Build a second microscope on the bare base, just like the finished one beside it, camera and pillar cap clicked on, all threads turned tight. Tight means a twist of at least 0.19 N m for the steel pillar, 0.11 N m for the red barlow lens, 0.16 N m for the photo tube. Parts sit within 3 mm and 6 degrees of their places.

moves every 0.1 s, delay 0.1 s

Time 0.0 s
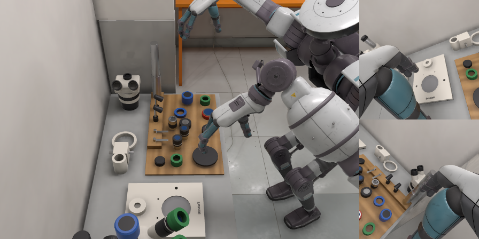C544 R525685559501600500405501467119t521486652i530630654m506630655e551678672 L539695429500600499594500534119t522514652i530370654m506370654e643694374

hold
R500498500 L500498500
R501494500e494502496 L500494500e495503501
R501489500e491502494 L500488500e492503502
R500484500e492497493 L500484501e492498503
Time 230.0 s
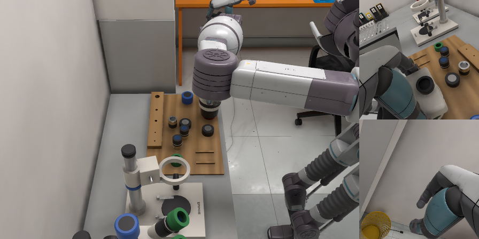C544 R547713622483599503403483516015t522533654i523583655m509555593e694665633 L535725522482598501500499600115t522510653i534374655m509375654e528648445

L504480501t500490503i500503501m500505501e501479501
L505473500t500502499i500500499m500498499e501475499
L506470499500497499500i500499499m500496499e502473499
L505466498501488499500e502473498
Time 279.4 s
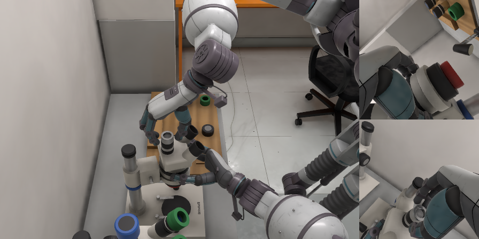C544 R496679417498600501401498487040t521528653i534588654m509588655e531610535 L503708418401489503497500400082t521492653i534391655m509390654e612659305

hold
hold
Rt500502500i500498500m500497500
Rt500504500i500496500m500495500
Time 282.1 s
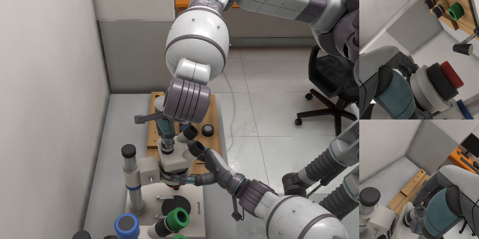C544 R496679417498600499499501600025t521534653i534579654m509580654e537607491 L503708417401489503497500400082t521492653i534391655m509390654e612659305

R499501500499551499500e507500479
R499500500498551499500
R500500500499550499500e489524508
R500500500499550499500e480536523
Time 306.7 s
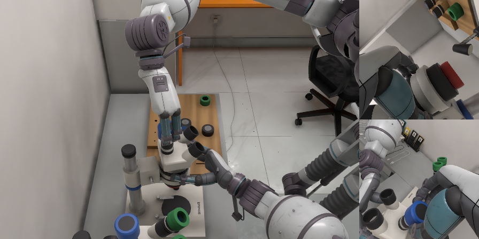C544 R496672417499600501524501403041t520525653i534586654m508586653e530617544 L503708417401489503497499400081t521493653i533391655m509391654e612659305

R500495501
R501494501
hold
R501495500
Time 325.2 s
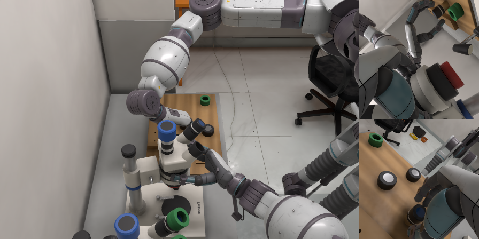C544 R503748478501600500597499526053t521521653i533594654m509594654e529661557 L503708417401489503497499400081t521493653i534391655m509391654e612658305

hold
Rt500504500i500497500m500497500 Lt500473498m500513499
Rt500505500i500496500m500495500
Rt500505500i500496500m500495500
Rt500505500i500496500m500495500
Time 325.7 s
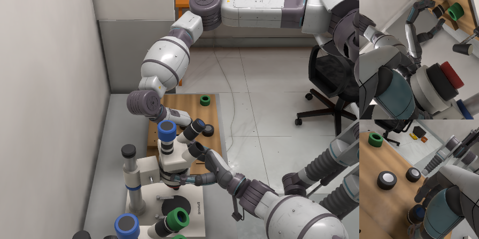C544 R503748478501600500597499526046t522525653i533591654m509591654e529661557 L503708417401489503497500400081t521493653i534391655m509391655e612658305

Rt500504500i500496500m500495500
Rt500504500i500496500m500495500
Rt500504500i500496500m500495500
Rt500504500i500496500m500495500
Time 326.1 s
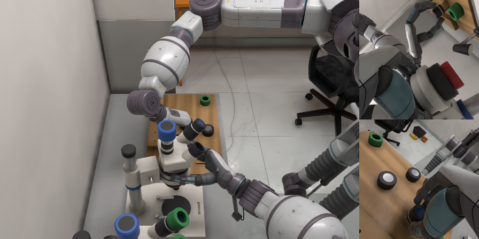C544 R503748478501600500597499526036t522529653i533587654m509585654e529661557 L503708417401489503497500400081t521493653i534391655m509391655e612658305

Rt500505500i500496500m500495500
Rt499500500i500496500m501500500
Ri500496500m500501500
Rt500508498i500498499m500496498
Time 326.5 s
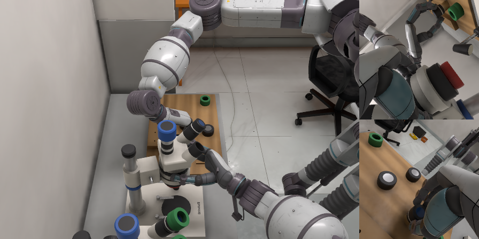C544 R503748478501600500597499526032t522531654i533583655m509583655e529660557 L503708417401489503497500400081t521493653i534391655m509391655e612658305

Rt501516497i500496499m499493498
Rt502513497i500498499m500494498
Rt501513497i499495499m500494498
Rt501513497m500493498
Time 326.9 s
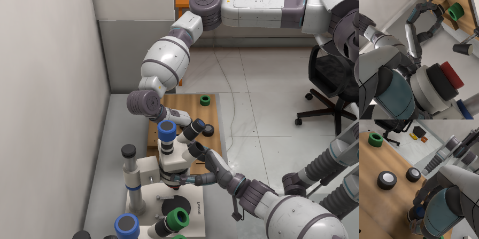C544 R503748478501600500597499526029t522533653i534583654m509582654e529661557 L503708417401489503497500400081t521493653i534391655m509391655e612658305

hold
hold
R500492500
R501481499
R503467498500500501500e500479505
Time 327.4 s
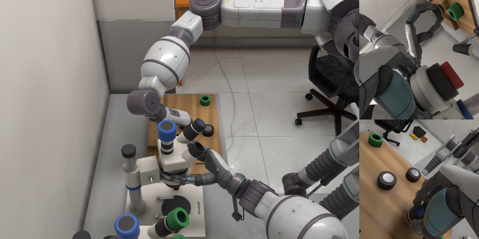C544 R503746478501600500597499526029t522533653i533583654m509582655e529659558 L503708417401489503497500400081t521493653i534391655m509391655e612658305

R508458496500499503500e501473507
R516450491499498506500t501514496i499493498m500492497e502468509
R525448485499497509500t501516496i499492498m499491497e503466509
R531450479499497510500t502518495i499491497m499490496e502466504 Lt502473498
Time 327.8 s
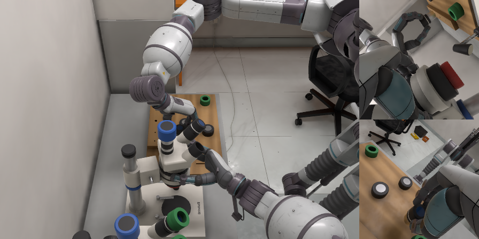C544 R507728476494600499596506528029t522533653i533583654m509582655e529646561 L503708417401489503497500400081t521493653i534391655m509391655e612658305

R534453475499497511500i499491498
R536457471498497511500m500491497
R536459468498496512500i499492498
R535460465498496512500
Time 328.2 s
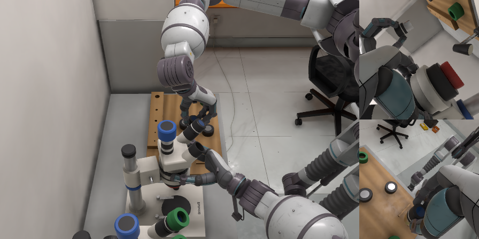C544 R520709465477597497592523532028t522534653i534583654m509581654e530633559 L503708417401489503497500400081t521493653i534391655m509391655e612658305

R533461463498496512500
R531462461499496512500
R528462459499496512500e501463462
R524462457498497512500e504461458
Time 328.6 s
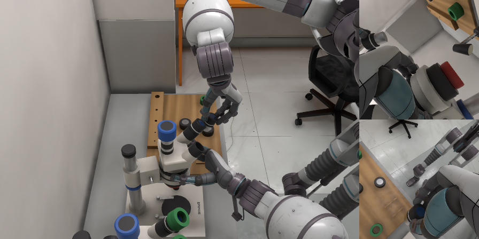C544 R533693449460591493584540537028t522534653i534583654m509582654e529618545 L503708418401489503497500400081t521493653i534391655m509391655e612658305

R519461456498497512500
R512461455499496512500
R505463455499496512500
R496471459499497511500
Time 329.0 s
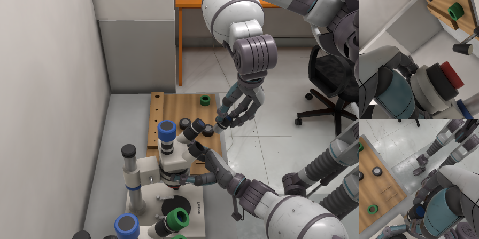C544 R539676431445583490574554540028t522534653i534583654m509582654e533604526 L503708418401489503497500400081t521493653i534391655m509391655e612658305

R488480464499497509500
R481495475499498506500
R478506484
R480513492
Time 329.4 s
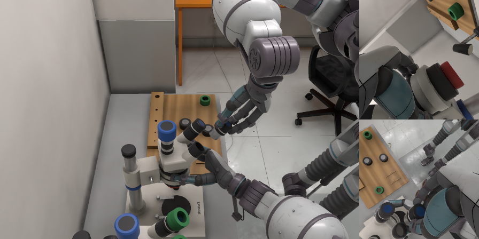C544 R533670417436576487566562541028t522534653i534583654m509582654e534601516 L503708417401489503497500400081t521493653i534391655m509391655e612658305

R486512496
R494507499
hold
R500500500
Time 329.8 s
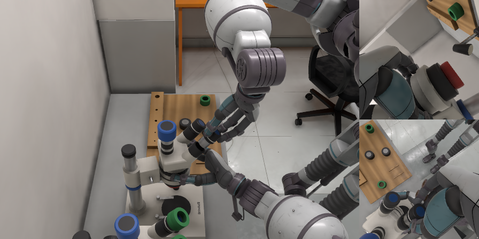C544 R528674416436576487566563541028t522534653i534583654m509582654e533603515 L503708417401489503497500400081t521493653i534391655m509391655e612658305

hold
hold
hold
R499501500500499499500
R498502500
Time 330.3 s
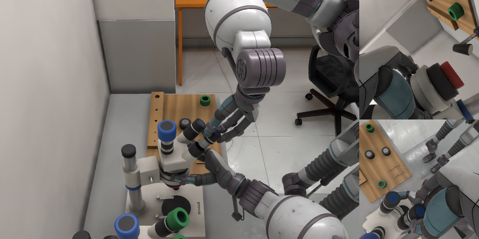C544 R528674416436576487566563541028t522534653i534583654m509582654e533604515 L503708417401489503497500400081t521493653i534391655m509391655e612658305

R497503500
R497503500
R497503499t501517496i499491498
R497503499
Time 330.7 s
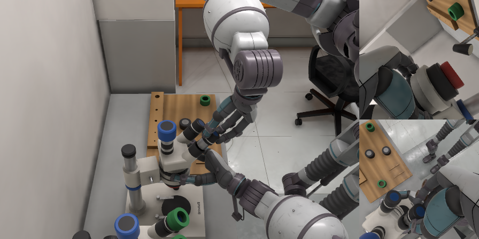C544 R527675416437576486566562542028t522534653i534583654m509582654e533605515 L503708417401489503497500400081t521493653i534391655m509391655e612658305

R497503499
R498503500
R499502500
hold
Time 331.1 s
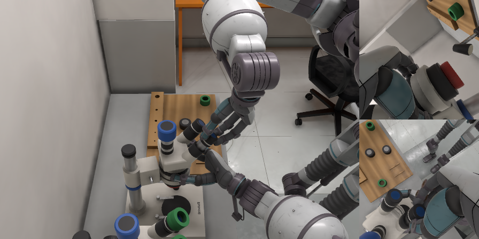C544 R526677415437576486566562542028t522534653i534583654m509581654e533606515 L503708417401489503497500400081t521493653i534391655m509391655e612658305

hold
R496505499
R493510498
R492510498
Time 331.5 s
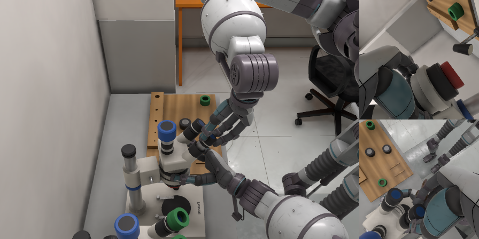C544 R524679415437576486566562542028t522533653i534582654m509581654e532607515 L503708417401489503497500400081t521493653i534391655m509391655e612658305

R494507499
R497504500
hold
hold
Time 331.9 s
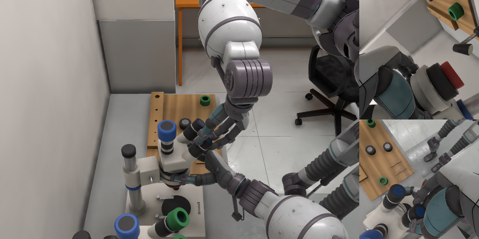C544 R523680415437576486566562542029t522533653i534582654m509581654e532608514 L503708418401489503497500400081t521493653i534391655m509391655e612658305

hold
Rt500509498i499496499m500496498
Rt500501500i500500501m500499500
Rt500499500i500501500m500501500
hold
Rt500500499i500501500m500501500
Rt500499500i500502500m500502500
Rt500496500i500505500m500506500
Rt500492500i500508500m500510500
Rt500491500i500509500m500510500
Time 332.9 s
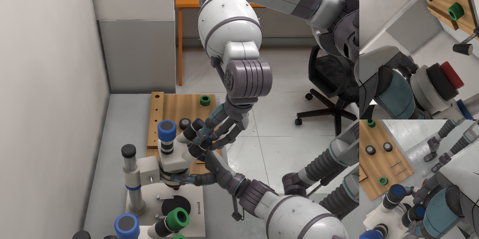C544 R523680415437576486566562542040t522527653i534588655m509588655e532608514 L503708418401489503497500400081t521493653i534391655m509391655e612658305

Rt500494500
hold
hold
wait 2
R506493501t500498500i500502500m500502500
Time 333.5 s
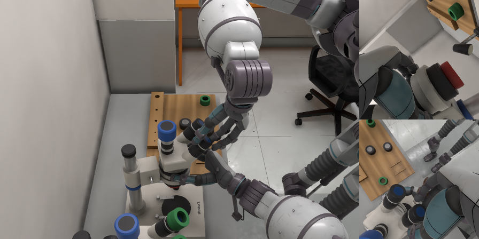C544 R523680415437576486566562542053t522522653i534594655m509594655e532608514 L503708417401489503497500400081t521493653i534391655m509391655e612658305

R512485503
R515478508500500498500m500502500
R513478516500501496500
R504480530500502491500
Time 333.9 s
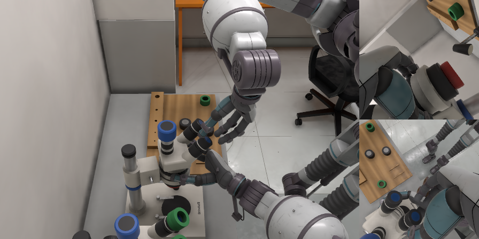C544 R528673418439578486568561541056t522520653i534596655m509597655e533604518 L503708417401489503497500400081t521492653i534391655m509390655e612658305

R494486544501503487500e498503543
R483497554501503483500
R476509557501504481500
R471524554502504480500
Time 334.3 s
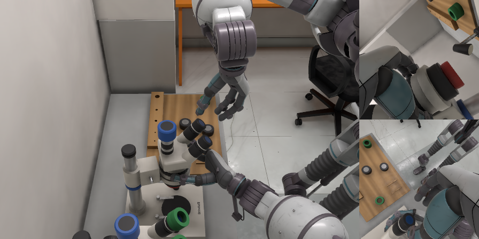C544 R524671438456589489581544539056t522520653i534596655m509597655e531610538 L503708418401489503497499400081t521493653i534391655m509391655e612658305

R469534548503505480500
R470544539503505481500
R472550531503505482500
R474556523504505484500
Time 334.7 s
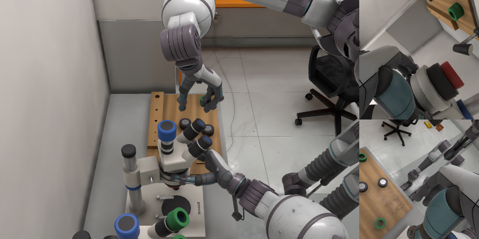C544 R513688455482598494592519534056t522520653i534596655m509597655e528627550 L503708418401490503497499400081t521493653i534391655m509391655e612658305

R476559516504506487500e493539495
R479562509503505490500e494537491
R482563504502504492500e495537488
R486564501502503495500
